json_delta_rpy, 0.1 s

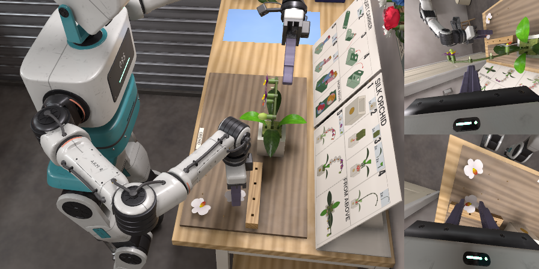R 466 -182 72, 1 1 -100, -19 98 1, 44. L 580 16 326, -1 -87 -50, 0 50 -87, 0. Base. Camera 549 -896 1149, -15 64 -75, 99 16 -6

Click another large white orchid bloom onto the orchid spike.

{"right": {"position": {"x": 0.5, "y": 5.2, "z": 5.4}, "rotation": {"roll": -0.1, "pitch": -1.9, "yaw": 7.3}}, "left": {"position": {"x": -0.1, "y": 0.0, "z": 0.0}, "rotation": {"roll": 0.0, "pitch": 0.0, "yaw": 0.5}}}
